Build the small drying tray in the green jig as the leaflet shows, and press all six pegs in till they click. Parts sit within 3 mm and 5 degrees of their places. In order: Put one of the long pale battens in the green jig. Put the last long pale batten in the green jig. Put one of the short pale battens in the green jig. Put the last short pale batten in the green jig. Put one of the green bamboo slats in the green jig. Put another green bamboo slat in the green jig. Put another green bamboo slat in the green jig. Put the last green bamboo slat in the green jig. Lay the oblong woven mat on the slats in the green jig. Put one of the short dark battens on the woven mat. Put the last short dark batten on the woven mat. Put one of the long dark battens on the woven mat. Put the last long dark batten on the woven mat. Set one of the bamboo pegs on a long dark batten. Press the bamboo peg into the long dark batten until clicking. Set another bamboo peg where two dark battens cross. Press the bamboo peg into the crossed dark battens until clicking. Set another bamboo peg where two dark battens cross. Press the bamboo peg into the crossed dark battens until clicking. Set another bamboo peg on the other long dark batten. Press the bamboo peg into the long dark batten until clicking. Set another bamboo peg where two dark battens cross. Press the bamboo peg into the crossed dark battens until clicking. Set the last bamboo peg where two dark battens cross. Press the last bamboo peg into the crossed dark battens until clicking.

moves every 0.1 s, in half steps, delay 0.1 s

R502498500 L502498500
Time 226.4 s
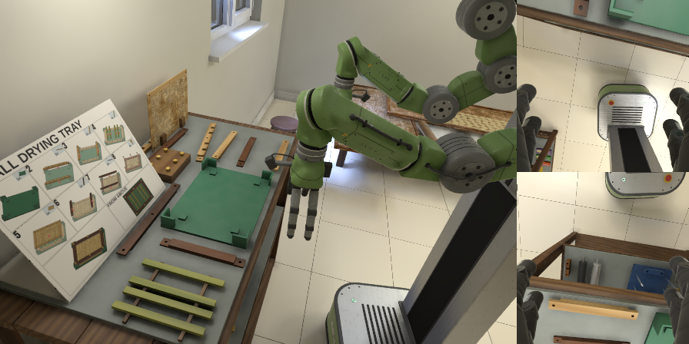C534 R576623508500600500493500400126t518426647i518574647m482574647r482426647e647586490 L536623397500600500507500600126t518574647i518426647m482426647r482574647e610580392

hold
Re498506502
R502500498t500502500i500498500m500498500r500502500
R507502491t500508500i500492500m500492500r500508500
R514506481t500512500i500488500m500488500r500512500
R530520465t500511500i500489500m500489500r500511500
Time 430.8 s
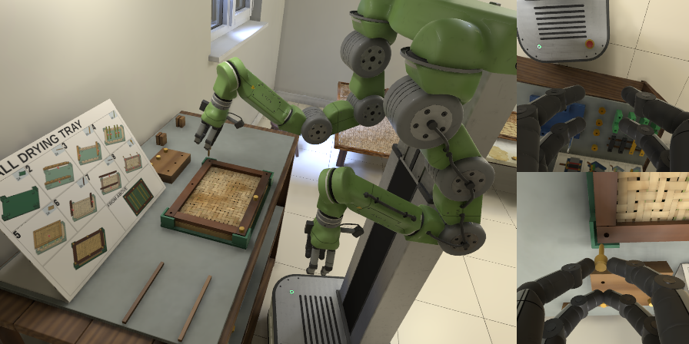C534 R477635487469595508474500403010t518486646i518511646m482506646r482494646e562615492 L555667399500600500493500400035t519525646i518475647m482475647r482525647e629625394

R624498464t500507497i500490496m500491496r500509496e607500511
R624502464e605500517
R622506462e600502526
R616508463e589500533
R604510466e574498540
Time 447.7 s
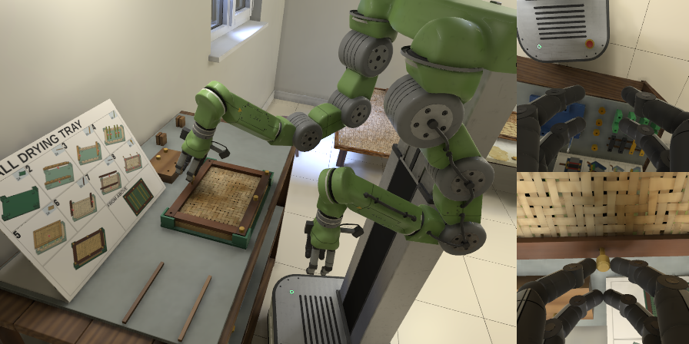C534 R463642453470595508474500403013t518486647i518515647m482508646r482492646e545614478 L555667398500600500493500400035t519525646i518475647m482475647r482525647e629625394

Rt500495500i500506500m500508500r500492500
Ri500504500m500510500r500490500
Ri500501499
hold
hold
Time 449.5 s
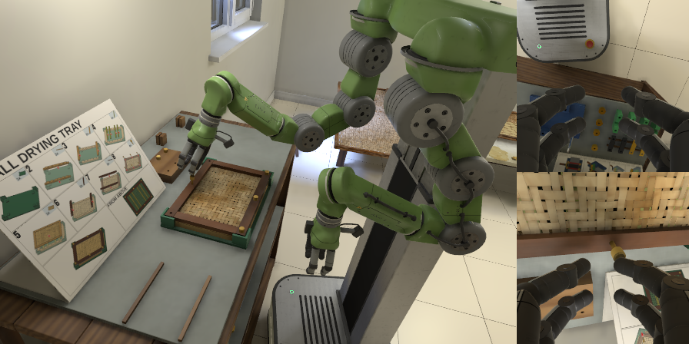C534 R463640459465593487481480404022t518481647i518518646m482519646r482481646e550619486 L555667399500600500493500400035t519525646i518475647m482475647r482525647e629625394

R502524502i500501501
R500528500
R500530500
R500536500i500502502
R498534500
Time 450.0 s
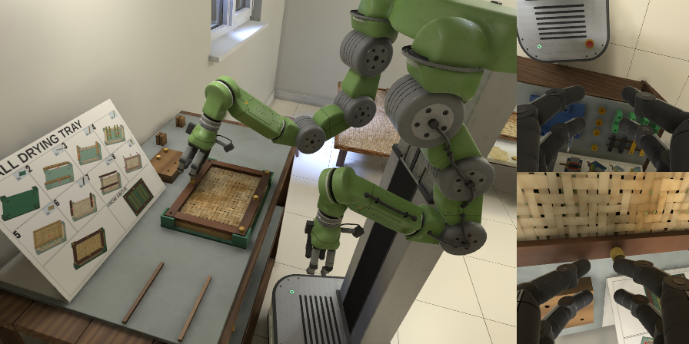C534 R463644459465593486482479404022t518481647i518518645m482519646r482481646e551621487 L555667399500600500493500400035t519525646i518475647m482475647r482525647e629625394

R498530500i500502503
R500532500
R500532502i500503504
Ri500504505
R502522502
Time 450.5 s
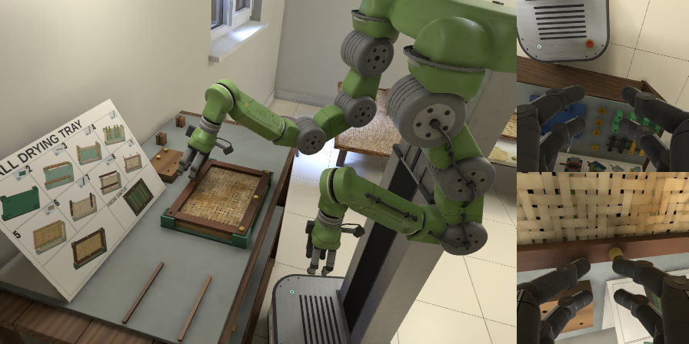C534 R463645458465592485482478404021t518481647i518517644m482519646r482481646e551621487 L555667399499600500493500400035t519525646i518475647m482475647r482525647e629625394

R504512502i500505505
R504498502504500498500i500505505
R502484500
R502478498
R502476498i500499499
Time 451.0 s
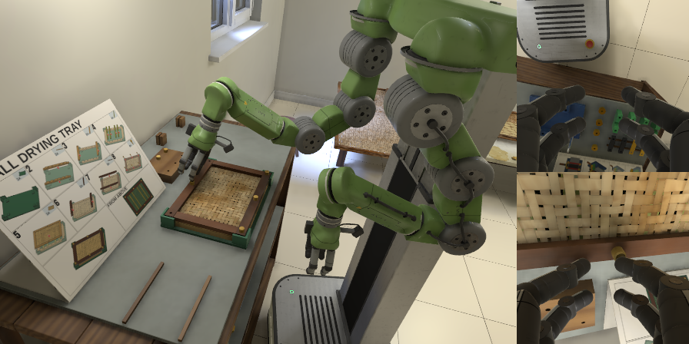C534 R463643459466593486482479404025t518481647i518522650m482519646r482481646e550620486 L555667399500600500493500400035t519525646i518475647m482475647r482525647e629625394

Ri500497497
Ri500497497
hold
hold
R498488504r500499500
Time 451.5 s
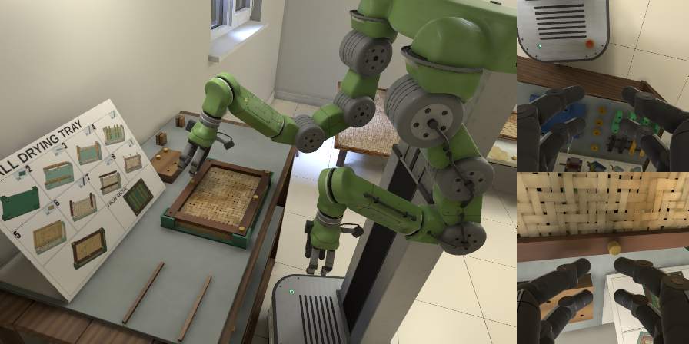C534 R463641459466593487482480404022t518481647i518519647m482519646r482481646e550619486 L555667399500600500493500400035t519525646i518475647m482475647r482525647e629625394

R493476509502500500500
R480470520508502499500
R465476533515506495500
R449484547521508494500
R438494560525508494500
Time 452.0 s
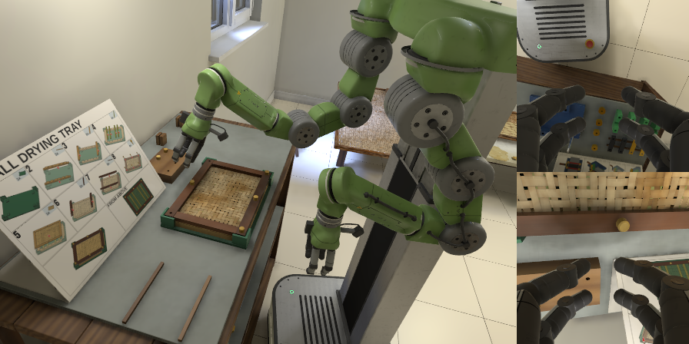C534 R456635465468595497478489403022t518481647i518519647m482519646r482480646e542613485 L555667399500600500493500400035t519525646i518475647m482475647r482525647e629625394

R427506569520506496500
R423516571512504497500
R427518563
R439518550
R448520541
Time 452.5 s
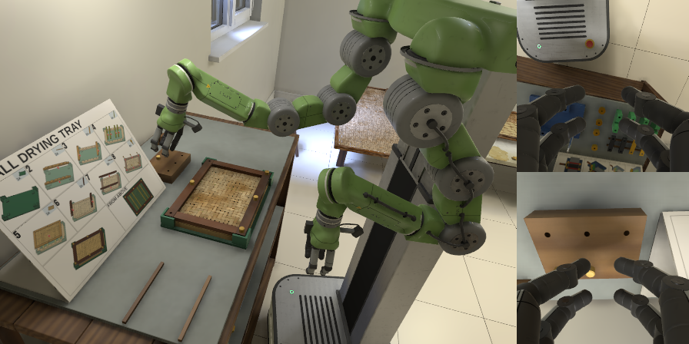C534 R437639481471595507475500403022t518481647i518519647m482519646r482480646e527606487 L555667399500600500493500400035t519525646i518475647m482475647r482525647e629625394

R454520534
R467520525
R480516514
R491510507
hold
